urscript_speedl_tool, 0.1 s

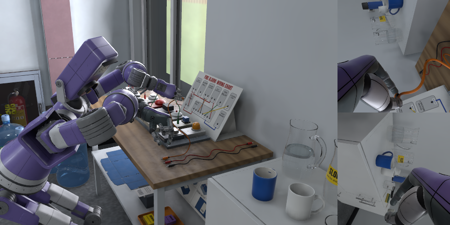R -13 509 1035, 17 50 -85, 98 0 20, 6, tips 15 32 124, 16 62 126, 6 43 74, -10 40 66. L 48 491 1451, 60 50 63, -72 -1 69, 2, tips 16 -35 125, 16 -58 126, 7 -44 66, -10 -42 59. Base. Camera 1552, 0 36 93, 100 -1 0

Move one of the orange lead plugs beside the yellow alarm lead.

speedl(in_tool([0.000, 0.000, 0.000, 0.00, 0.00, 0.00]), a=5) # right
rq_move(239) # right
set_thumb([0.000, 0.000, 0.000]) # right
set_index([0.000, 0.000, 0.000]) # right
set_middle([0.000, 0.000, 0.000]) # right
set_ring([0.000, 0.000, 0.000]) # right
speedl(in_tool([0.000, 0.000, 0.000, 0.00, 0.00, 0.00]), a=5) # left
rq_move(254) # left
set_thumb([0.000, 0.000, 0.000]) # left
set_index([0.000, 0.000, 0.000]) # left
set_middle([0.000, 0.000, 0.000]) # left
set_ring([0.000, 0.000, 0.000]) # left
set_base([-0.130, 0.017, 0.57])
